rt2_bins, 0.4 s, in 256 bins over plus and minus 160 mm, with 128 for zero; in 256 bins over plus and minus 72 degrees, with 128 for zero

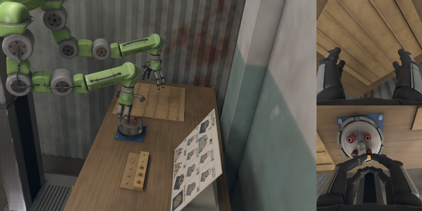R 486 -36 101, -10 0 -100, -5 -100 1, 6, tips 19 -11 146, 18 11 146, -18 7 146, -18 -5 146. L 593 342 122, 0 0 -100, -71 71 0, 126, tips 18 76 146, 18 -76 146, -18 -71 147, -18 72 147. Base. Camera 716 -1354 975, -4 86 -51, 99 9 8

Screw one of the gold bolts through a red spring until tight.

0 134 138 128 128 128 41 255 128 128 128 128 128 128 128 128 128 128 128 128 128 128 128 128 128 128 0 128 128 128 128 128 128 128 128 128 128 128 128 128 128 128
